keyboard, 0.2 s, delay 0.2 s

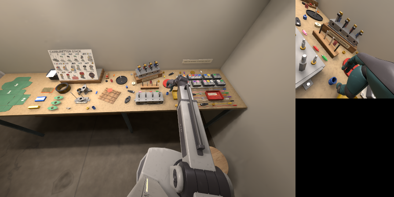R 209 733 637, -1 100 -1, -30 1 95, 39, tips 15 20 122, 23 74 123, 6 74 123, -9 31 78, -18 32 70. Base. Camera 1678, 0 82 58, 100 0 0

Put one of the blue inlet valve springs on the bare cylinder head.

> f7 z3
